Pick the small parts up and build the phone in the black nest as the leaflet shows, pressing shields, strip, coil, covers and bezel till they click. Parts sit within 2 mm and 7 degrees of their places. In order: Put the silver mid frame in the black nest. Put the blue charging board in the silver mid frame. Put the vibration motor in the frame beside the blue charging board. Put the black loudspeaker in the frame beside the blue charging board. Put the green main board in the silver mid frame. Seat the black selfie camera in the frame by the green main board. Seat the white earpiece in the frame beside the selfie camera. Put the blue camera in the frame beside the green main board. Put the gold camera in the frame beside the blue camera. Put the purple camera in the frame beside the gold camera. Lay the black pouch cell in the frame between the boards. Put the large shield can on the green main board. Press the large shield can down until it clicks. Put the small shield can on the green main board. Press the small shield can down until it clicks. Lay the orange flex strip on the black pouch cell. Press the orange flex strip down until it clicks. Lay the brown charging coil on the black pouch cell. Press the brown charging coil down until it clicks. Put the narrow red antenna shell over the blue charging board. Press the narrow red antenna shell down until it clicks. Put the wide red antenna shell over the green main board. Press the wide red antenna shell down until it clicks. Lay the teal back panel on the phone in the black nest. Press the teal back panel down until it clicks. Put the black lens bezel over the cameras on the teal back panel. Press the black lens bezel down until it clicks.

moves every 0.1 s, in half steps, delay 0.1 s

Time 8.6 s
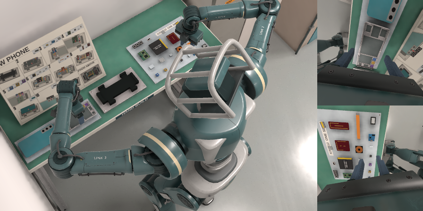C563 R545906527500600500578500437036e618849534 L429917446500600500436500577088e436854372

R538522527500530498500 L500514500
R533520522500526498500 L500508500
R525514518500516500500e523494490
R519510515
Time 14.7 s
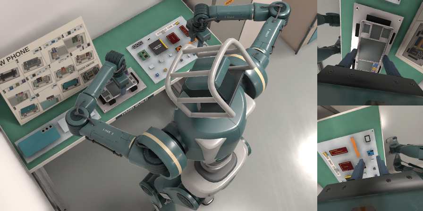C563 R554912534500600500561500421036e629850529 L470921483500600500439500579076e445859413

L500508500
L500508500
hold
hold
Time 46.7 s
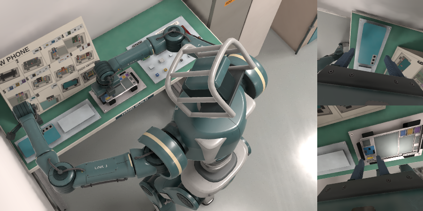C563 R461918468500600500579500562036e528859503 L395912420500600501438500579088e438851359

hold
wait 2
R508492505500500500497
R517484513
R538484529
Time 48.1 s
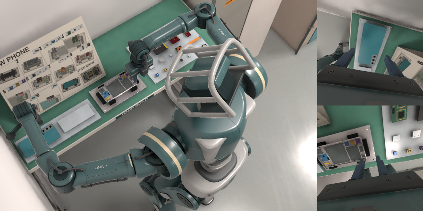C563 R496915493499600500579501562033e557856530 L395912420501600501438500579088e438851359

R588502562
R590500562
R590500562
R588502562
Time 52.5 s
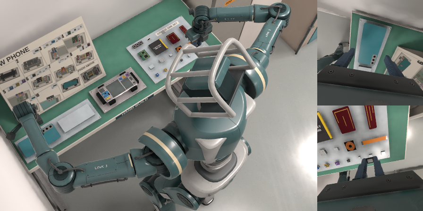C563 R553916534500600500579500561020e629851529 L395912420500600501438500579088e438851359

R403500445
R405500445
R405502445
R405502445e395502513
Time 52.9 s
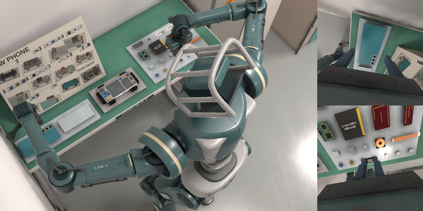C563 R532916522500600500579500561020e607853537 L395912420500600500438500579088e438851359

R403500445
R405498445
R405500445
R403500445
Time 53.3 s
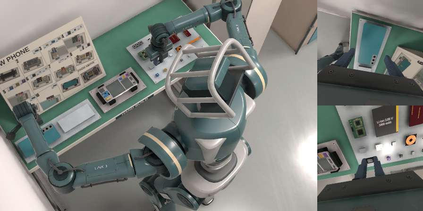C563 R511916510501600500579500561020e583855538 L395912420500600500438500579088e438852359

R405500445
R405500445
R407500448
R405500447
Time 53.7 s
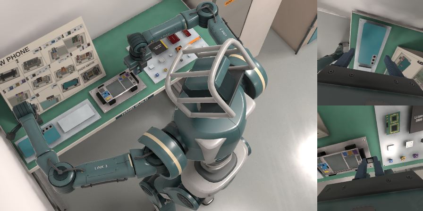C563 R490916498501600500579500561020e559856531 L395912420500600500438500579088e438852359

R405500447
R403500445
R407500448
R415504452
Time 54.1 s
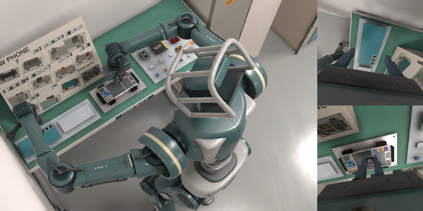C563 R469916485501600499579500561020e539857517 L395912420500600500438500579088e438852359

R428508461
R452516475
R471522488
R488516497502500502500
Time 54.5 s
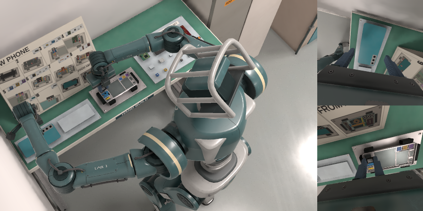C563 R455918477501600499579500561020e527858502 L395912420500600501438500579088e438852359

R498508500
hold
hold
hold
hold
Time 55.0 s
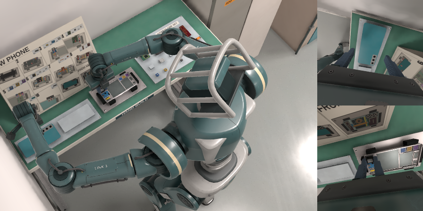C563 R455920477500600500579500561020e526859500 L395912420501600501438500579088e438852359

hold
R498502502
hold
R500504500
hold
R500502500
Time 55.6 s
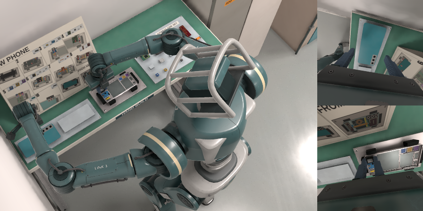C563 R454921477500600500579500561020e525859500 L395912420501600501438500579088e438852359

hold
hold
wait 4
R500500500500500500510
R500500500500500500505
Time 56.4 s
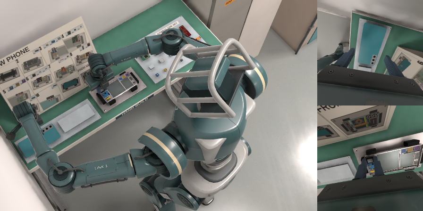C563 R454921477500600500579500561020e525859500 L395912420501600501438500579088e438852359

hold
hold
R500498500500500500514
R500494500
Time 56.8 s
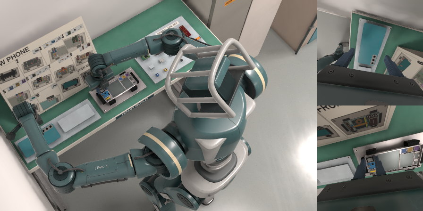C563 R454921477500600500579500561025e525859500 L395912420500600501438500579088e438852359

R500488500
R500488500
R500490500
hold
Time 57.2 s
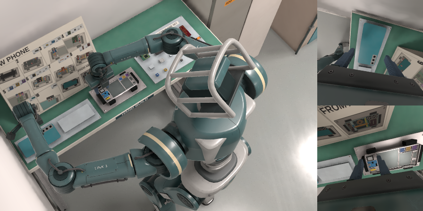C563 R454919477500600500579500561039e525858500 L395912420500600501438500579088e438852359

hold
hold
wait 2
R506492506500500500511
R513484515
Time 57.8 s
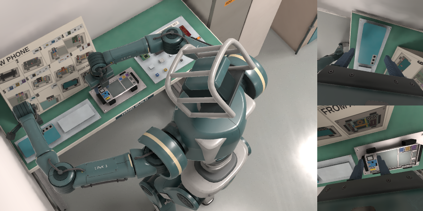C563 R454918477500600500579500561039e525858500 L395912420501600501438500579088e438852359

R530486534
R546492553
R559496570
R565498577
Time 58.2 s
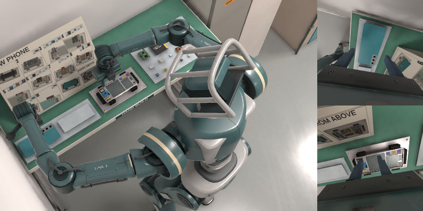C563 R462916486500600500579500561046e531857509 L395912420501600501438500579088e438852359

R567502577
R569502579
R569502579
R571502579
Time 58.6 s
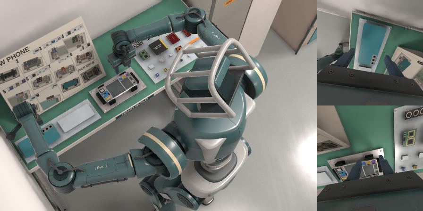C563 R477916504499600500579500561050e547856524 L395912420501600501438500579088e438852359

R569502577
R567506575
R558514566498500498500
R546524553
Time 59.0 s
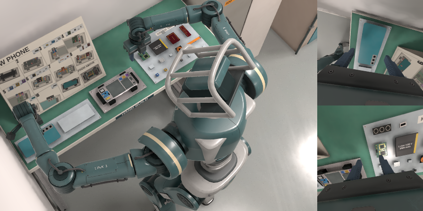C563 R492917521499600500579500561050e564856533 L395912420501600501438500579088e438852359

R528532532
R511532513
R502522502
hold
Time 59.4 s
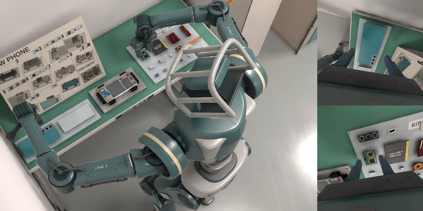C563 R497923527500600499579500561050e571858535 L395912420501600501438500579088e438852359

R500502500
hold
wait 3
R500504500502500500496
R500508500
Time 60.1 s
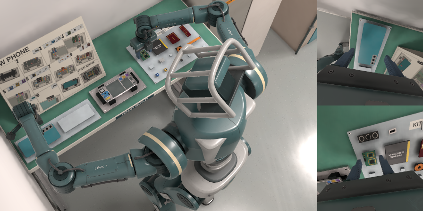C563 R497924527500600500579500561050e571859535 L395912420500600501438500579088e438852359

R500512500
R500510500
R500506500
R500504500
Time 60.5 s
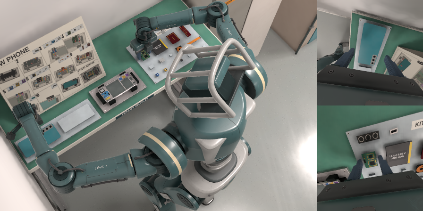C563 R497926527500600500579500561046e571860535 L395912420500600501438500579088e438852359

hold
hold
R500498500500500500488
hold
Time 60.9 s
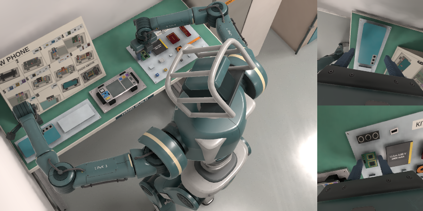C563 R497926527500600500579500561046e571860535 L395912420501600501438500579088e438852359

R500500500
hold
hold
R500500500500500500496
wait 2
R500486500
R498470496
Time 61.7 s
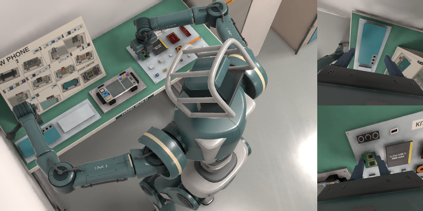C563 R497926526500600500579500561037e571860535 L395912420501600501438500579088e438852359

R488456475
R477454450
R465466423
R458486407
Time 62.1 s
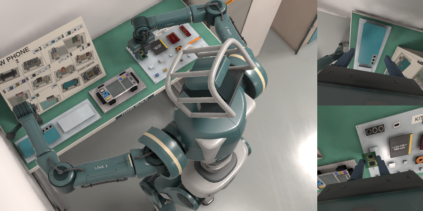C563 R494917519500600501579500561037e568857534 L395912420500600500438500579088e438852359

R455496401
R457500401
R460506409
R465512423
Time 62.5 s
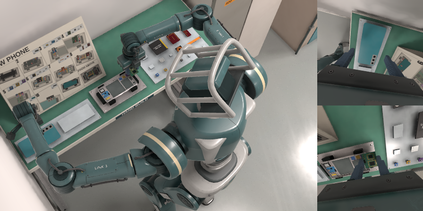C563 R484916497500600501579499561037e554857528 L395912420500600500438500579088e438852359

R477520450498500502500
R490526473
R497518490
R498508498
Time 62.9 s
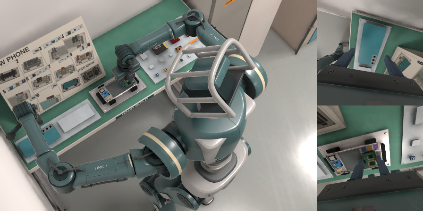C563 R480921488500600500579500561037e546860523 L395912420500600500438500579088e438852359

hold
hold
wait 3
R502502500
R502504500
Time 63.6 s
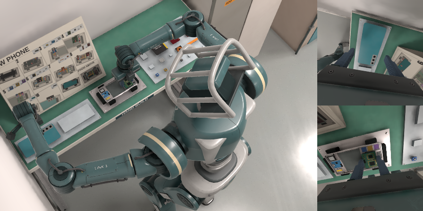C563 R480921488500600500579500561037e546860523 L395912420501600501438500579088e438852359

hold
R500502500
R500502500
hold
